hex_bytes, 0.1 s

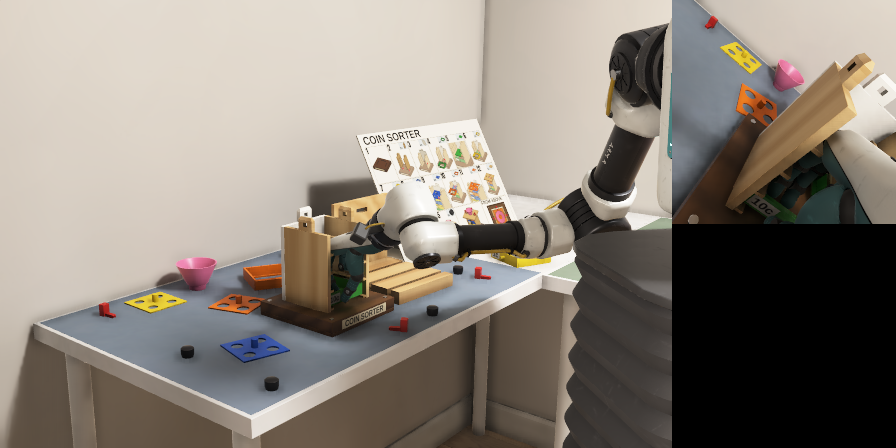R 2 463 1363, -14 98 17, -75 -22 63, 13, tips 15 32 124, 25 61 126, 7 60 125, -10 42 58, -22 41 52. Base. Camera 516, 0 24 97, 100 1 0

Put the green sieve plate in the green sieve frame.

800800800800800800DB58008008007FA7F18018008008008017ED82D80E7F4837800800800
